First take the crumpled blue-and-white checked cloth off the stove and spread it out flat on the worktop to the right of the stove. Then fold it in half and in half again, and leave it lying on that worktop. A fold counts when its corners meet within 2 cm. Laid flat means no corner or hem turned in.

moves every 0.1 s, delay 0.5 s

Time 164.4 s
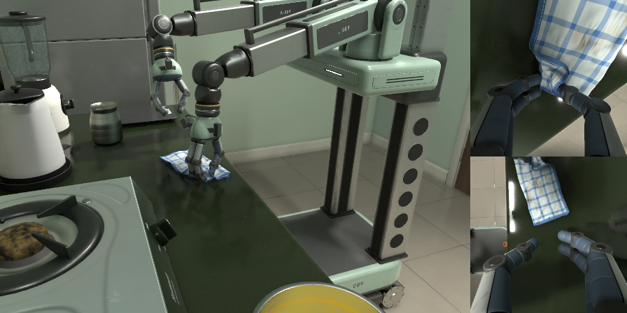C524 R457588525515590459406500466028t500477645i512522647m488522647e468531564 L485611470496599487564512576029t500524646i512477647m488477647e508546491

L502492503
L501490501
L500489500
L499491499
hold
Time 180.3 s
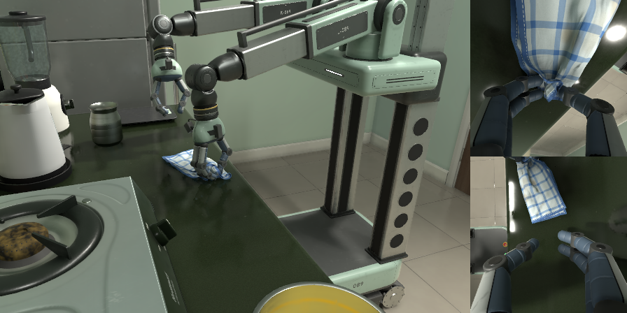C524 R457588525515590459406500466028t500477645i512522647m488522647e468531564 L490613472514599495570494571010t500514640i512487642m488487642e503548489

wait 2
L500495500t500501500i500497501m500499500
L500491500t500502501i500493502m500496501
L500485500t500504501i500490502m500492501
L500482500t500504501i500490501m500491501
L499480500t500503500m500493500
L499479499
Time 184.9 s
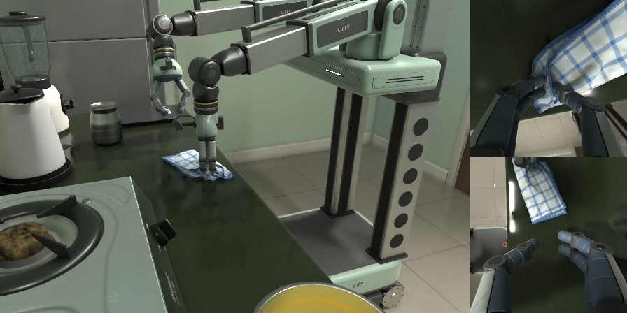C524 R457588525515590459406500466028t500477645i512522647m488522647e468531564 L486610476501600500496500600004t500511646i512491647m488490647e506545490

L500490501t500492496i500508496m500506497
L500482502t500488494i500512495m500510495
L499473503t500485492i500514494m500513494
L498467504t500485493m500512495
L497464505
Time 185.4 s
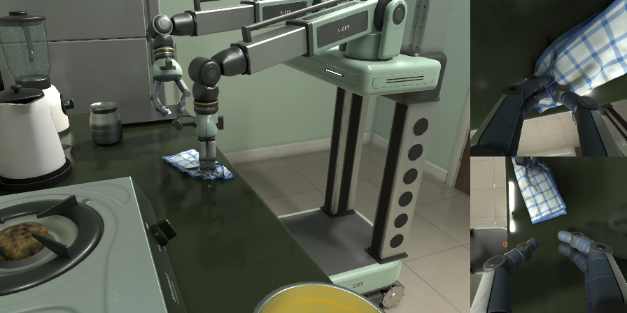C524 R457588525515590459406500466028t500477645i512522647m488522647e468531564 L486610477501600500496500600000t500508647i512495649m488495648e506544490

L496463506
L496464507
L496466507
L497476506
hold
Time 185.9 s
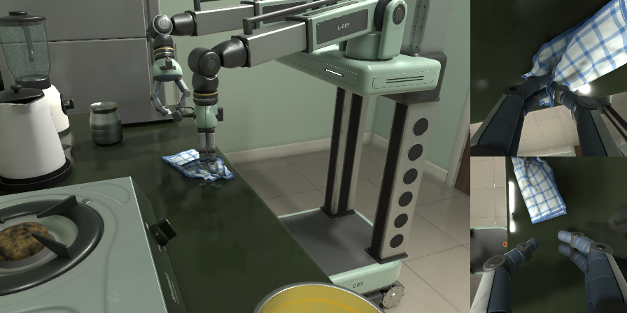C524 R457588525515590459406500466028t500477645i512522647m488522647e468531564 L485602477501600500496500600000t500507647i512495648m488495648e506537491

hold
hold
hold
hold
hold
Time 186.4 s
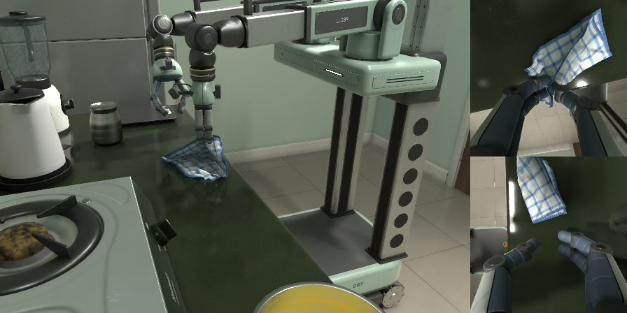C524 R457588525515590459406500466028t500477645i512522647m488522647e468531564 L484590480501600500496500600000t500507647i512495648m488495648e505527493

hold
R503497502497501499500t500494500i500506500m500506500 L502492501500506502500
R506496504495502498500 L503485501501512504500
R509494506493503498500 L504479502501518505500
R510494507491503497500 L505476502501521506500
R511493507491504497500 L505475502501523506500
R511493507490504497500 L505473502501523507500
R512492507490504497500 L506472502502523507500
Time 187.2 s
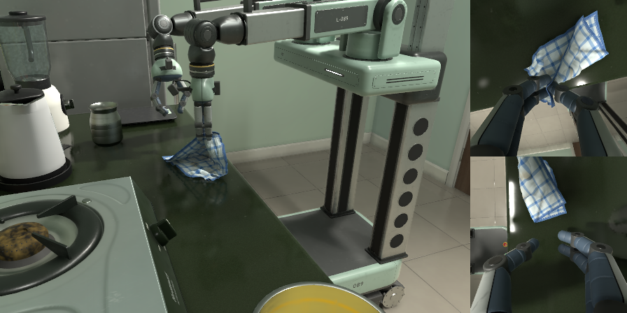C524 R457588525515589458406500466033t500475645i512524647m488524647e469531566 L484589480500600500499500600000t500507647i512495648m488495648e506526493

R513493507490503497500 L506471502502523507500
R515493507490503497500 L507470502502523506500
R516494506490503497500 L506470502501523506500
R516495506490504497500 L506470502501523507500
R516495505490504497500 L507471501500523508500
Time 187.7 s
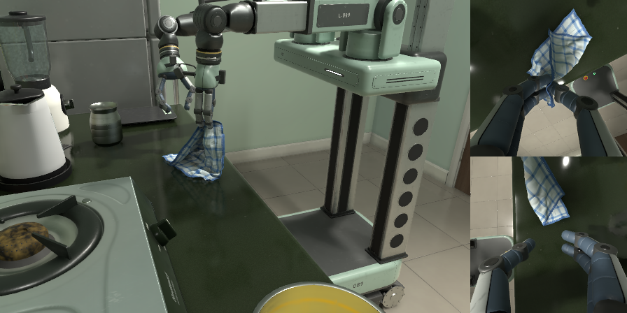C524 R461585528516583447404500471040t500471645i512528647m488528647e473532574 L485579481492600503527499596000t500507647i512495648m488495648e512518493

R516495504489504497500 L508471500500522509500
R517495503488503497500 L508471500500522510500
R519496502488503498500 L508470501500522510500
R520496502488504498500 L508469500500522510500
R522496502488504498500 L508467500500522510500
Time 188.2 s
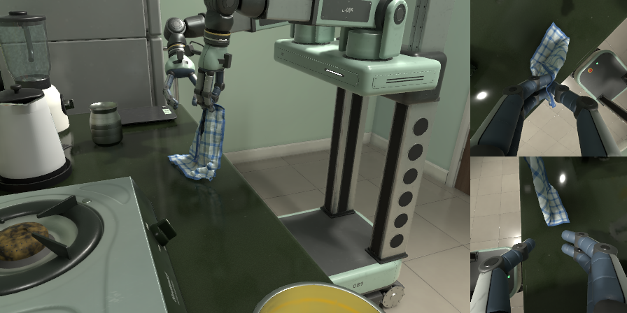C524 R467583530516575436403500475040t500471645i512528647m488528647e479535582 L488568482485598509556501583000t500507647i512496648m488495648e518510491

R522496502488504497500 L509467499500522511500
R523496501488503497500 L509467499500521511500
R522495501488503497500 L508468500500521510500
R519496501490503498500 L507471500500518509500
R515496501492503499500 L506476500500515507500
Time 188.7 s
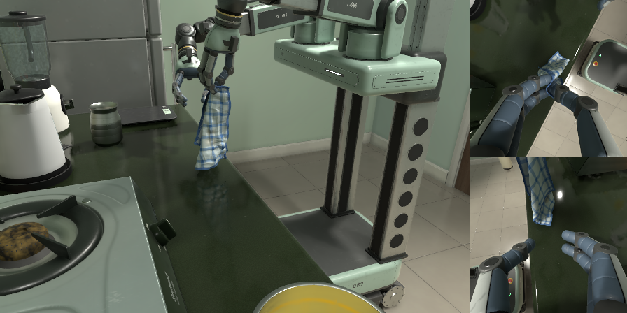C524 R474581530515563424402499480040t500471645i512528647m488528647e488539589 L490557482476596515577510563000t500507647i512496648m488495648e525502488

R510498501495502499500 L504484500500510505500
hold
hold
hold
hold
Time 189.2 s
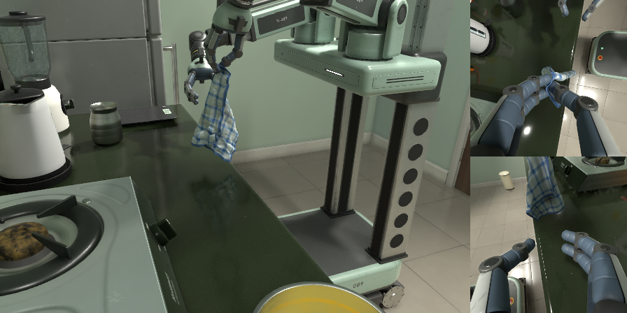C524 R482579530513550414401500485040t500471645i512528647m488528647e497543594 L493544482468592523589522539000t500507647i512496648m488495648e531494484

hold
hold
hold
hold
hold
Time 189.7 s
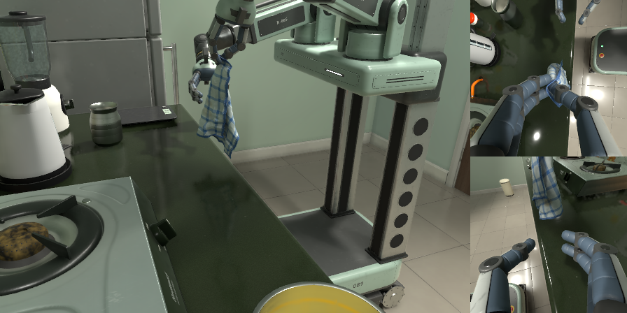C524 R484579530512547413401500486040t500471645i512528647m488528647e498544595 L494541481466591525591525533000t500507647i512496648m488495648e532493483

hold
hold
hold
L500499500
hold
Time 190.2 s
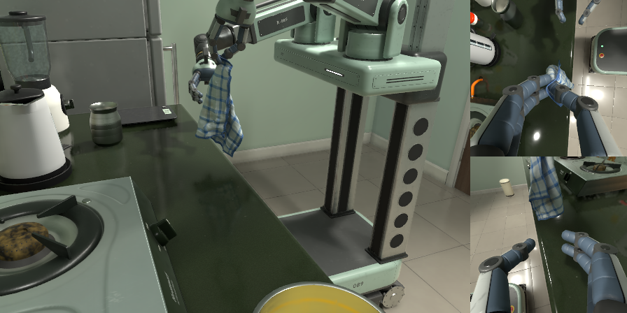C524 R484579530512547413401500486040t500471645i512528647m488528647e498544595 L494541481466591525591525533000t500507647i512496648m488495648e532493483

hold
hold
hold
hold
hold
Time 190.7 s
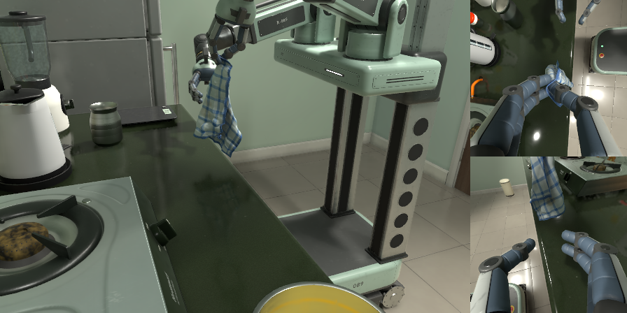C524 R484579530512547413401500486040t500471645i512528647m488528647e498544595 L494541481466591525591525533000t500507647i512496648m488495648e532493483

hold
hold
hold
hold
hold
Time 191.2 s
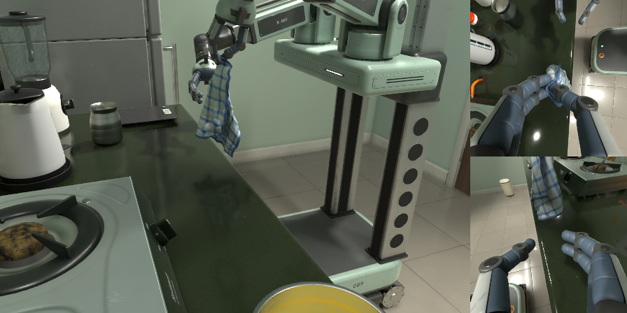C524 R484579530512547413401500486040t500471645i512528647m488528647e498544595 L494541481466591525591525533000t500507647i512496648m488495648e532493483

hold
hold
hold
hold
hold
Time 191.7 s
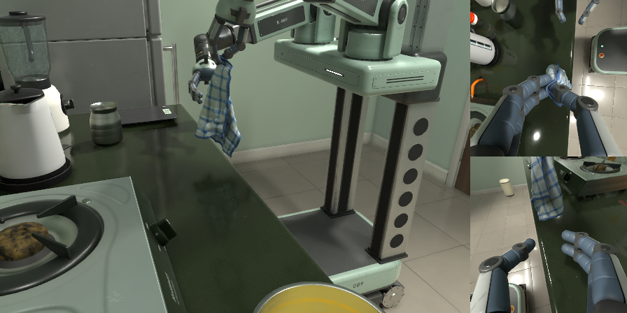C524 R484579530512547413401500486040t500471645i512528647m488528647e498544595 L494541481466591525591525533000t500507647i512496648m488495648e532493483

hold
hold
hold
R500496489499495498500t500505500i500495500m500495500
R499492476499490496500
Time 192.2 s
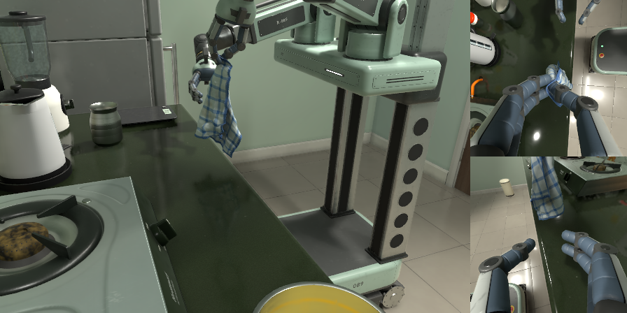C524 R484579530512547413401500486040t500471645i512528647m488528647e498544595 L494541481466591525591525533000t500507647i512496648m488495648e532493483

R497488461499485494500t500501500i500499500m500499500
R496485453499482493500t500504499i500497499m500497499
R496484449498481493500t500500501i500499500m500499500
R496485450498481492500t500505499i500496499m500496499
R499488456498483493500t500507498i500494499m500494499
R500492463499486494500t500499500i500500501m500500501
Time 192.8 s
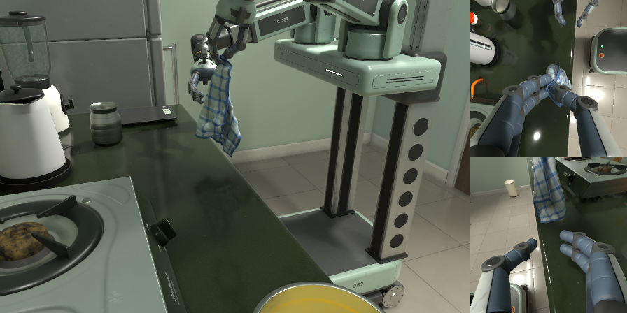C524 R484578525521546414402503478032t500475645i512524647m488524647e493544589 L494541481466591525591525533000t500507647i512496648m488495648e532493483

R504497469t500497501i500502501m500501501
R507501473i500503501
R511505475
R512508477500499500500m500501500
R512509479
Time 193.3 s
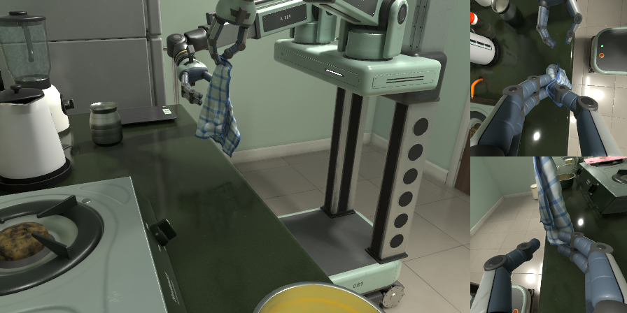C524 R483573506545541421411512455023t500480644i512520646m488520646e476543569 L494541481466591525591525533000t500507647i512496648m488495648e532493483

R511508482
R508506488
hold
hold
hold
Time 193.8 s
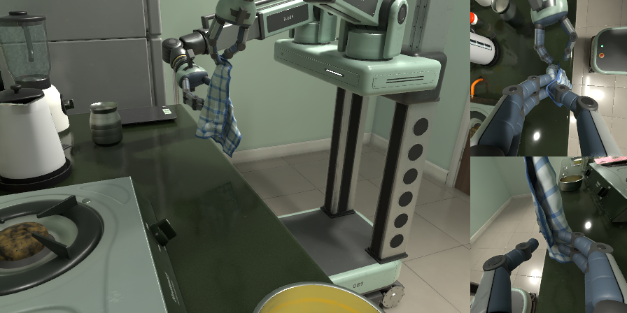C524 R487575496549541423413513452030t500476646i512523647m488523647e477545559 L494541481466591525591525533000t500507647i512496648m488495648e532493483

R500499500
hold
hold
hold
hold
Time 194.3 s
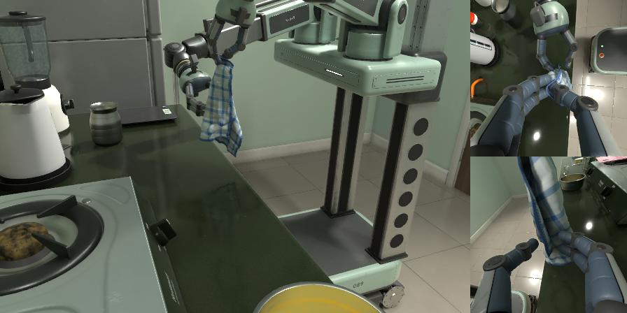C524 R489576493549541423413513452030t500476646i512523647m488523647e478546556 L494541481466591525591525533000t500507647i512496648m488495648e532493483

hold
hold
hold
hold
hold
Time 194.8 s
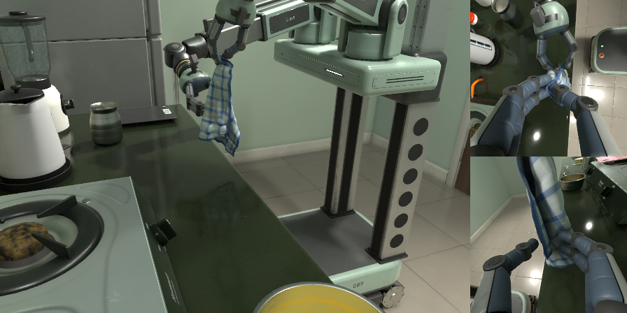C524 R489576493549541423413513452030t500476646i512523647m488523647e478546556 L494541481466591525591525533000t500507647i512496648m488495648e532493483

hold
hold
hold
hold
hold
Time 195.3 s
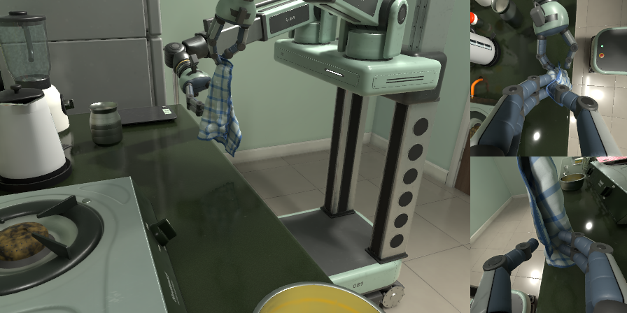C524 R489576493549541423413513452030t500476646i512523647m488523647e478546556 L494541481466591525591525533000t500507647i512496648m488495648e532493483

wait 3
R501498501t500505500i500495500m500495500
R501497501
R502496501t500505500i500494500m500495500
R502496500t500505500i500494500m500494500
R502497500t500505500i500494500m500495500
Rt500505500i500494500m500494500
Rt500505500i500494500m500494500
Rt500505500i500494500m500494500
Rt500505500i500494500m500494500
Rt500505500i500494500m500494500
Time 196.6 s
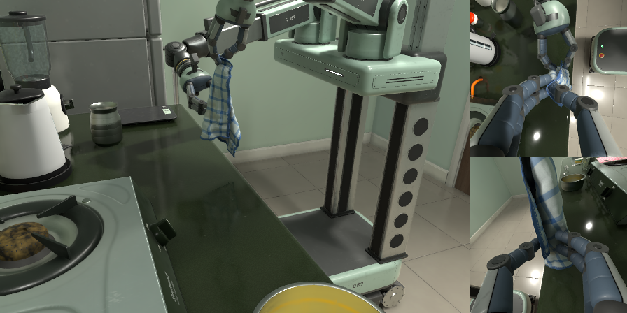C524 R490575493549541423413513452017t500482646i512516647m488517647e479545556 L494541481466591525591525533000t500507647i512496648m488495648e532493483

Rt500505500i500494500m500494500
Rt500505500i500494500m500494500
Rt500505500i500494500m500494500
R501498502500500501500t500506499i500495499m500495499 L501500501
R504493511504502505500t500505498i500495498 L507501502499500499500
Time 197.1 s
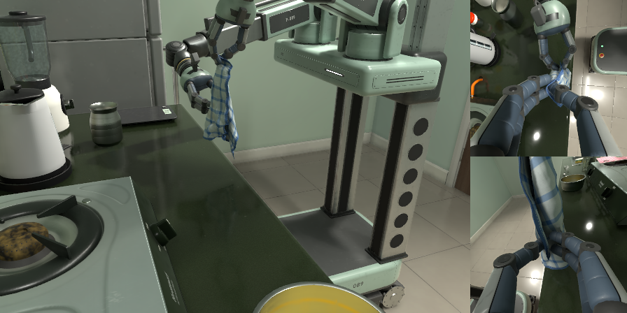C524 R490575493549541423413513452002t500489646i512508647m488509647e479545556 L494541481466591525591525533000t500507647i512496648m488495648e532493483

R507487521508503510500t500510496i500491496m500492496 L514504503498499498500
R511481530512505514500t500514493i500488494m500489494 L521505503497499497500
R513478535514505517500t500515493i500487494m500488494 L525507504496499497500
R515476537515506518500 L526509505496499497500
R516476537516506519500 L527511507496499497500
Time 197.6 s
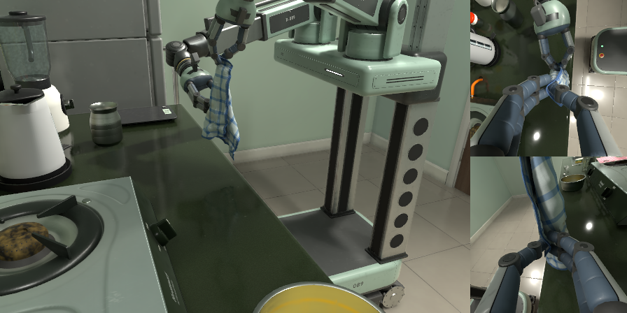C524 R490575493549541423413513452000t500492647i512505649m488504648e480545556 L494542481466591525591525533000t500507647i512496648m488495648e532493483

R517475536516506520500 L526513509497499496500
R517475535517506520500 L525515511497499496500
R518474534517506520500 L524518512496499496500
R519474532517506520500 L523520514496499496500
R518476528515506518500 L522519514
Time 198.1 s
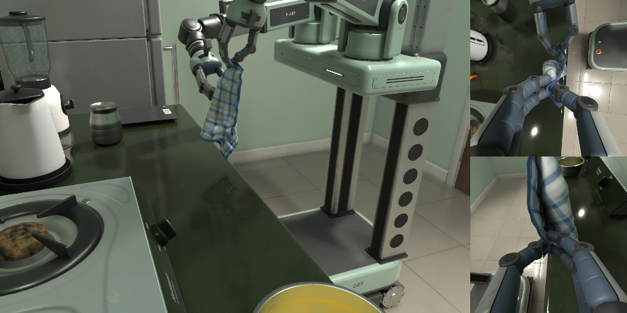C524 R494569505534562429409503459000t500493647i512504648m488504648e494527566 L503544482469593520591523533000t500507647i512496648m488495648e539495488

R515479524513505516500 L519517512497499497500
R510486516 L513512508
R505492509505502506500
hold
hold
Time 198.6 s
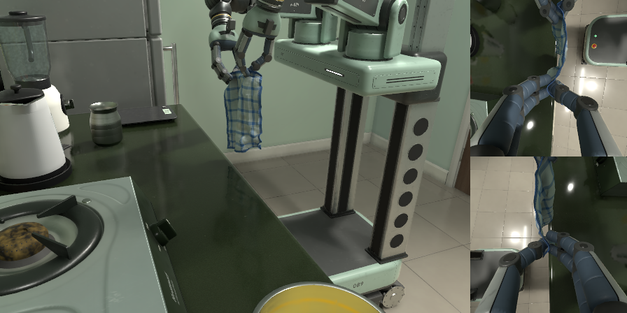C524 R501559519509582444407486465000t500493647i512504648m488504648e515510571 L513551487474595515592520534000t500507647i512496648m488495648e546500495

hold
hold
hold
hold
hold
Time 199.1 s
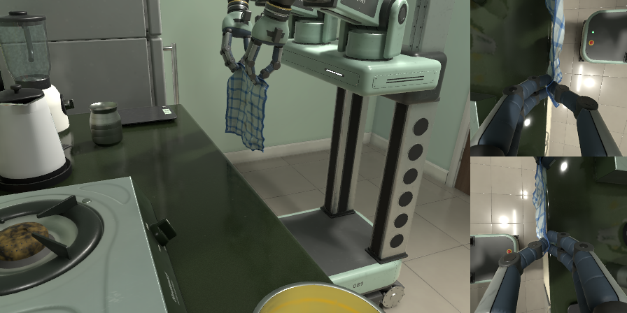C524 R504555524497588452408479467000t500493647i512504648m488504648e522506572 L517555489475596513592519534000t500507647i512496648m488495648e549502498

R500500500
hold
hold
R499500501
hold
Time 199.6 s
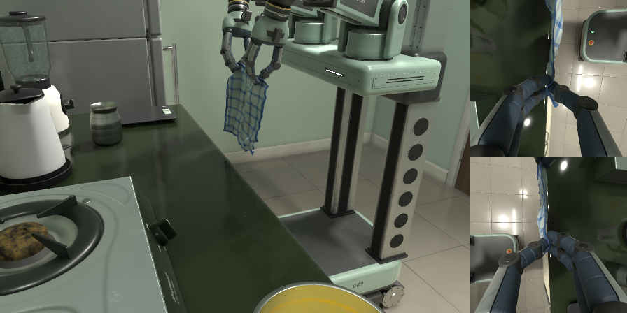C524 R504555524497588452408479467000t500493647i512504648m488504648e522506572 L517555489475596513592519534000t500507647i512496648m488495648e549502498

hold
hold
hold
hold
R500499500
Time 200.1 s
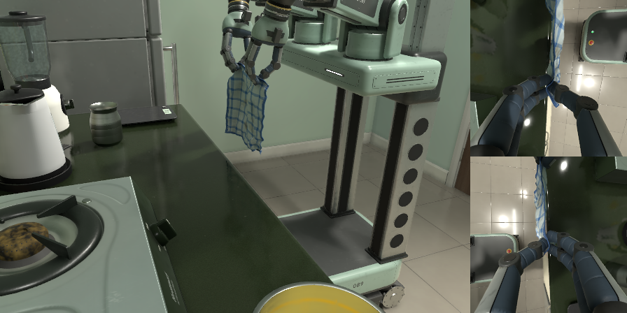C524 R504555524497588452408479467000t500493647i512504648m488504648e522506572 L517555489475596513592519534000t500507647i512496648m488495648e549502498

hold
hold
hold
hold
hold
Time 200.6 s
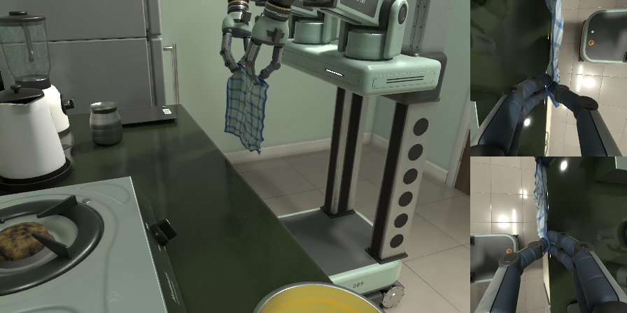C524 R504555524497588452408479467000t500493647i512504648m488504648e522506572 L517555489475596513592519534000t500507647i512496648m488495648e549502498

hold
hold
hold
hold
hold
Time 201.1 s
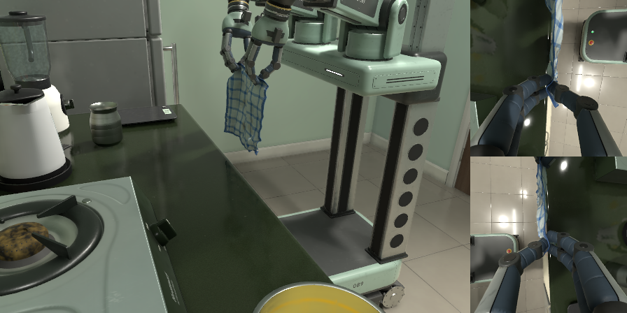C524 R504555524497588452408479467000t500493647i512504648m488504648e522506572 L517555489475596513592519534000t500507647i512496648m488495648e549502498

hold
hold
hold
hold
hold
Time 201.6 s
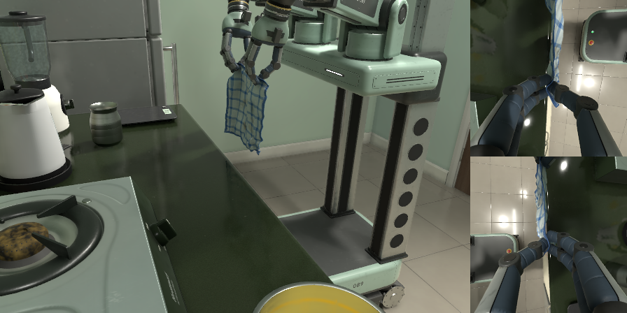C524 R504555524497588452408479467000t500493647i512504648m488504648e522506572 L517555489475596513592519534000t500507647i512496648m488495648e549502498

hold
R499513500501498499500 L498512500500503500500
R497527499502496499500 L497526499500506499500
R494541499503495499500 L494540498499508498500
R491547497504495499500 L491547497499509498500
R486547495504496499500 L486548495499509498500
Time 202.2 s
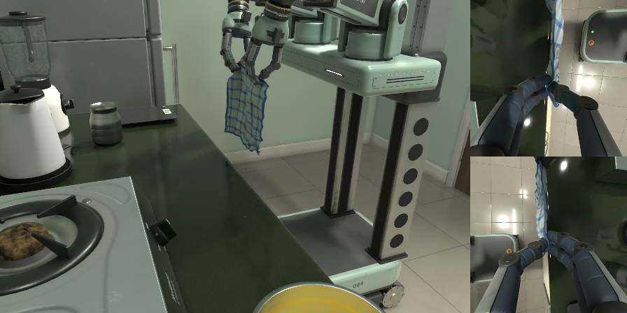C524 R504555524497588452408479467000t500493647i512504648m488504648e522506572 L517555489475596513592519534000t500507647i512496648m488495648e549502498

R479545492504496498500 L479545492499509498500
R470540489504497498500 L470539489499508498500
R463535487504498498500 L463534487498507498500
R459530485504500499500 L459530485498506498500
R457527484504500499500 L457527484498505498500
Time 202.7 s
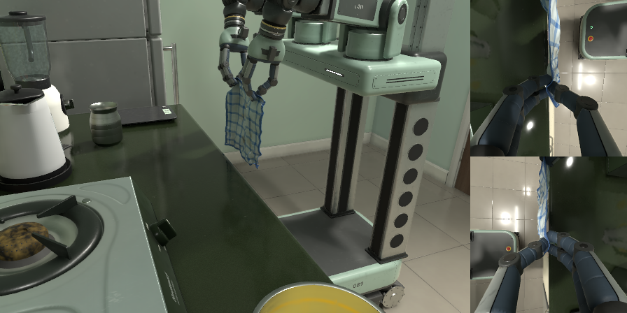C524 R502570523501590455410481461000t500493647i512504648m488504648e518516569 L514569488479597515595517525000t500507647i512496648m488495648e545513497

R456525484504500499500 L456526484499505498500
R455525484503500499500 L456525484499505498500
R456525484503501499500 L455525484499505498500
R456525484503501499500 L455525484498505498500
R455524484502501500500 L456524484497504499500
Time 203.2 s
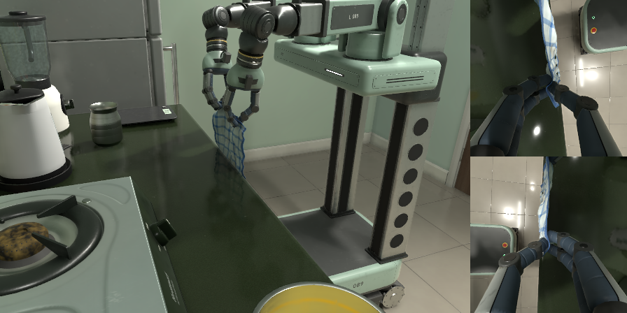C524 R488584518504592460410486458000t500493647i512504648m488504648e503526560 L501584483483597515598515515000t500507647i512496648m488495648e530523490

R455524484500500502500 L455524484497503501500
R455523484497500505500 L455522484496502502500
R455522484495500507500 L455522484496502503500
R455521484494501509500 L455521484495502504500
R456521484493501509500 L455521483495501505500
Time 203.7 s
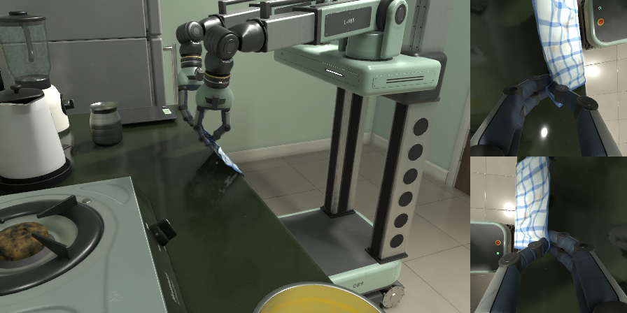C524 R471594512506593464410489458000t500493647i512504648m488504648e485534550 L483594477487598514599512508000t500507647i512496648m488495648e511532483

R456520484493501509500 L456520484494501505500
R458519485493501509500 L457519485494501504500
R463516488494500508500 L463516487495501504500
R471512490495500507500 L471513490496501503500
R482508494 L482508493
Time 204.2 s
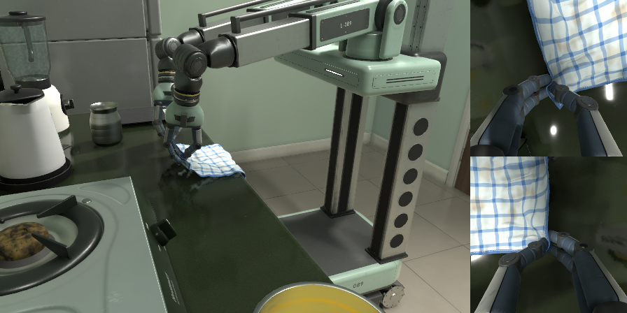C524 R453603505498591460411480459000t500493647i512504648m488504648e473543546 L466603470484598510599516505000t500507647i512496648m488495648e496539479

L491503497
hold
hold
hold
hold
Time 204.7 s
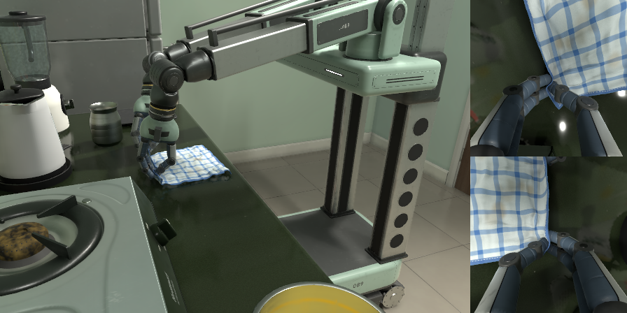C524 R439610500489587453414468461000t500493647i512504648m488504648e465551544 L452610465480598504598520503000t500507647i512496648m488495648e485546476

hold
hold
R500498501
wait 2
R505491502502500498500 L505492502502500499500
R509485504504500496500 L509486504503500497500
R515477505506501493500 L515478505505500495500
R518474507508501492500 L518475507506500494500
R522474508508500492500 L522475508506500495500
R524476509507500494500 L525477509505500497500
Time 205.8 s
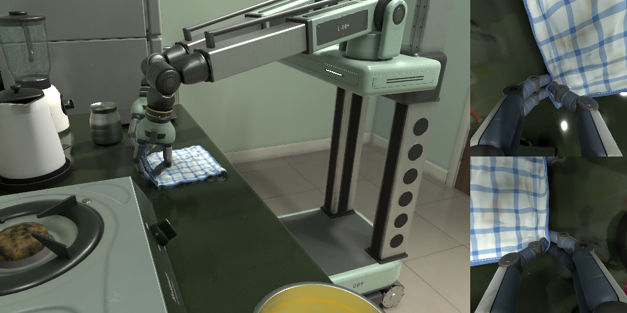C524 R438610500488587453414468461000t500493647i512504648m488504648e464551544 L451610465479598504598521502000t500507647i512496648m488495648e484546476

R528480510504500497500 L528481510502500500500
R530483512501500500500 L531483511500500504500
R532486513500500502500 L532486513499500506500
R532488513499500503500 L532488513499500507500
R530489512 L530490512499501507500
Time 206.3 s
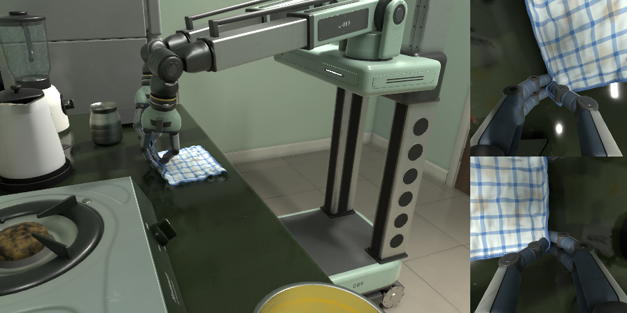C524 R445601502496592461411479459000t500493647i512504648m488504648e466541542 L458601467485598511599515504000t500507647i512496648m488495648e488538475

R526491510499499503500 L527491510498500506500
R518493507 L519494507499500504500
hold
R504498502500500500500 L504498502500500501500
hold
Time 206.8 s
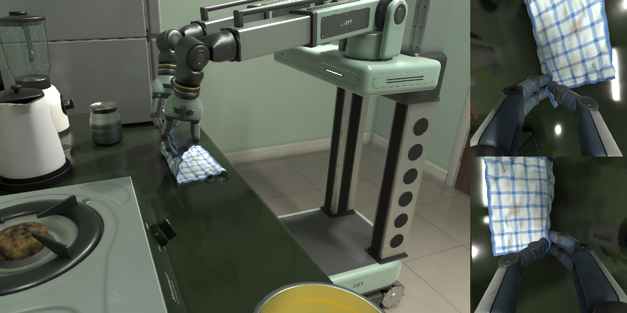C524 R457596507495592462411478459000t500493647i512504648m488504648e479536547 L470596472478597510598521504000t500507647i512496648m488495648e503534480

hold
hold
R502503504499497504500 L504502504498500503500
R505506507498494509500 L509506508496500506500
R508510510497492513500 L513509512495500508500
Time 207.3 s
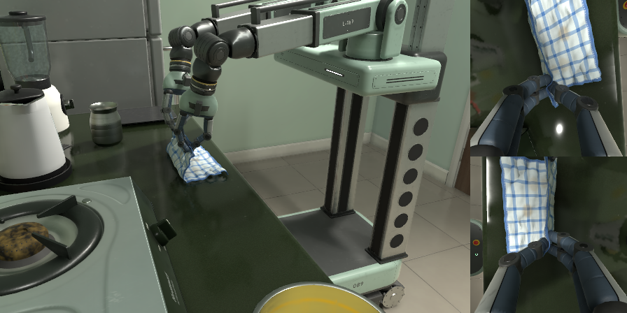C524 R462594508493592461412476459000t500493647i512504648m488504648e484535549 L475594473475596509597525503000t500507647i512496648m488495648e510533483

R510512511496491515500 L516510513494499510500
R512514511496491516500 L516512513493499511500
R512515511496491516500 L517514513493499512500
R514516510495494516500 L518516512494500513500
R515517510495497515500 L518517511494500513500
R516517509495499514500 L517517509495500513500
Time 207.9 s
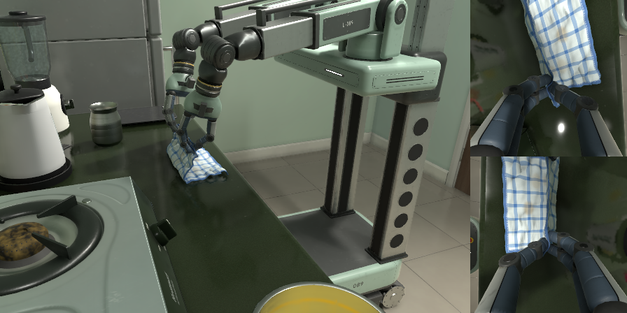C524 R463596510488590459417468455000t500493647i512504648m488504648e490538553 L477596475469595506595531502000t500507647i512496648m488495648e517536488

R514514508496500512500 L515514507495500512500
R510510505497500508500 L511510505
hold
hold
hold
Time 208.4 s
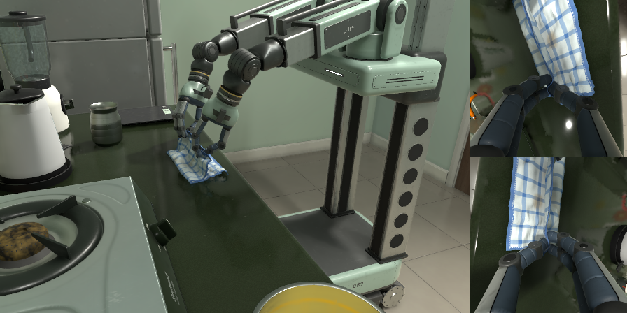C524 R468603514473583452430449450000t500493647i512504648m488504648e503547561 L483603480453588498589547500000t500507647i512496648m488495648e532544497

hold
hold
R503501502 L503501502
R506504504 L505504503500499501500
R509506505500499501500 L508506505
